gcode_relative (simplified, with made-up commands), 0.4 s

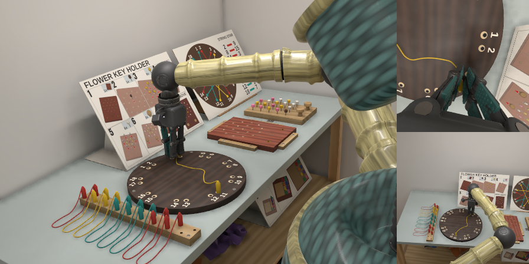R 788 -490 49, -1 -1 -100, 98 -19 -1, 11. Camera -7 452 618, 55 -74 -39, -82 -57 -6

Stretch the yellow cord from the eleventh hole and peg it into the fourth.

G91 G1 X-0.1 Y0.2 Z-2.5 A-0.2 B-0.1 C0.0 S0.0
